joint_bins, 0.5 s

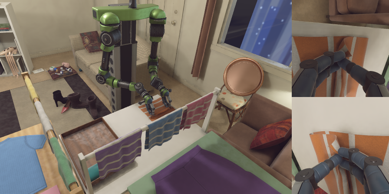R joints -31 -20 115 -63 -37 -111, 489 -78 31, 62 1 -79, -78 8 -61, 0, tips 0 -5 145, 12 4 147, -12 5 147. L joints -34 -19 114 -63 -39 -117, 490 96 31, 62 1 -79, 79 0 62, 0, tips 0 4 144, 12 -1 145, -12 -7 147. Torso joints 551. Base. Camera 1311 -816 1004, -63 50 -59, 60 80 5

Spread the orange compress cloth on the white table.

128 128 128 128 128 128 52 128 98 138 128 156 135 128 156 135 128 128 128 128 128 128 50 128 159 138 128 104 134 128 102 134 128 128 128 128
